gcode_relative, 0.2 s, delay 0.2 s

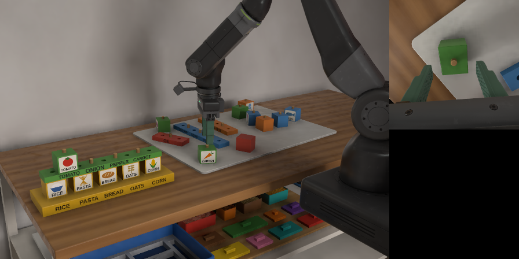R 492 181 88, 0 0 -100, 90 -43 0, 60. Base. Camera -518 902 541, 79 -52 -33, -55 -83 1

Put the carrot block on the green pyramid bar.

G91 G1 X0.1 Y0.4 Z-19.8
